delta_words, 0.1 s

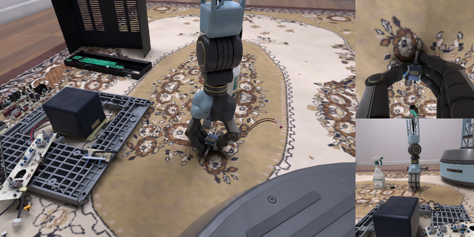R 84 485 488, 0 100 0, -94 0 35, 35, tips 0 -30 176, 30 23 177, 0 28 178, -30 27 179. Camera 523, -2 63 78, 100 3 0

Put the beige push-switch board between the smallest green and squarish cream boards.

R up 4 close 1t500499500i500504500m500500500r500501500
